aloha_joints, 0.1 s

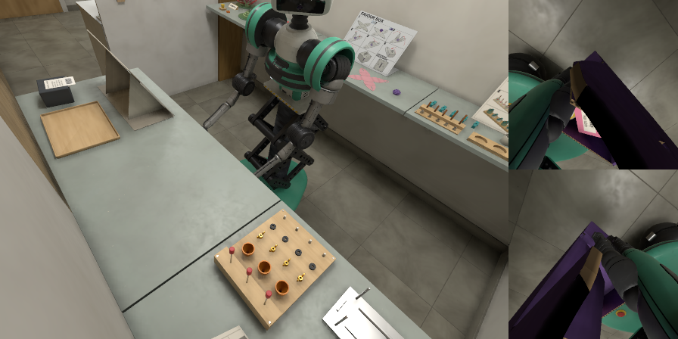R joints 17 4 -10 49 43 -60 76, 398 -76 500, 0 93 -38, 0 -38 -93, 30, tips 56 104 74, 27 144 97, 4 154 102, -18 145 97, -40 123 85. L joints 18 3 -10 46 42 -60 74, 397 64 500, -4 -93 -37, -2 -37 93, 30, tips 56 -104 75, 27 -143 97, 5 -153 102, -18 -145 97, -40 -123 85. Torso joints 239. Base. Camera 855 789 1574, -45 -51 -73, -82 57 11
[0.323, 0.051, -0.175, 0.807, 0.734, -1.050, 1.293, 0.31, 0.056, -0.104, 0.075, 0.027, -0.143, 0.097, 0.005, -0.153, 0.102, -0.018, -0.145, 0.097, -0.040, -0.123, 0.085, 0.289, 0.073, -0.170, 0.854, 0.746, -1.039, 1.324, 0.31, 0.056, 0.104, 0.074, 0.027, 0.144, 0.097, 0.004, 0.154, 0.102, -0.018, 0.145, 0.097, -0.040, 0.123, 0.085, 0.239, 0.000, 0.000, 0.000]

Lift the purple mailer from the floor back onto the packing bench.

[0.336, 0.039, -0.161, 0.771, 0.781, -1.055, 1.248, 0.16, 0.053, -0.105, 0.075, 0.026, -0.141, 0.100, 0.006, -0.132, 0.120, -0.018, -0.144, 0.098, -0.040, -0.123, 0.085, 0.297, 0.060, -0.156, 0.826, 0.795, -1.038, 1.278, 0.16, 0.056, 0.104, 0.074, 0.027, 0.142, 0.099, 0.005, 0.132, 0.120, -0.018, 0.144, 0.099, -0.040, 0.122, 0.086, 0.239, -0.004, 0.008, 0.006]
